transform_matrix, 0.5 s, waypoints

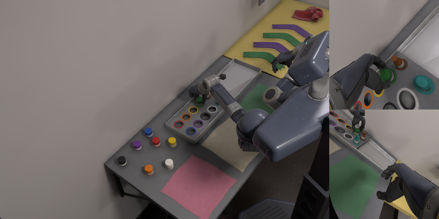R 475 -294 980, 0 0 -100, 92 40 0, 46, tips 15 16 124, 24 77 125, 7 77 125, -10 40 66, -22 39 59. L 650 93 856, 0 0 -100, -99 -11 0, 31, tips 15 -22 124, 24 -69 125, 6 -69 125, -10 -43 56, -22 -42 51. Base. Camera -513 774 2207, 64 -26 -72, -47 -87 -11
right matrix: -0.397 0.918 0.004 0.475 0.918 0.397 0.000 -0.294 -0.001 0.004 -1.000 0.980; gripper: 0.046; thumb: 0.015 0.016 0.124; index: 0.024 0.077 0.125; middle: 0.007 0.077 0.125; ring: -0.010 0.040 0.066; little: -0.022 0.039 0.059
left matrix: 0.111 -0.994 0.001 0.650 -0.994 -0.111 0.001 0.093 -0.001 -0.001 -1.000 0.856; gripper: 0.031; thumb: 0.015 -0.022 0.124; index: 0.024 -0.069 0.125; middle: 0.006 -0.069 0.125; ring: -0.010 -0.043 0.056; little: -0.022 -0.042 0.051
base: 0.000 0.000 0.000

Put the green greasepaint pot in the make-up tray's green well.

right matrix: -0.397 0.918 0.004 0.475 0.918 0.397 -0.001 -0.294 -0.003 0.003 -1.000 0.980; gripper: 0.047; little: -0.021 0.039 0.058
left matrix: 0.111 -0.994 0.001 0.650 -0.994 -0.111 0.001 0.093 -0.001 -0.001 -1.000 0.842; gripper: 0.017; thumb: 0.016 -0.036 0.121; index: 0.023 -0.061 0.123; middle: 0.006 -0.063 0.124; ring: -0.011 -0.044 0.055; little: -0.021 -0.041 0.051
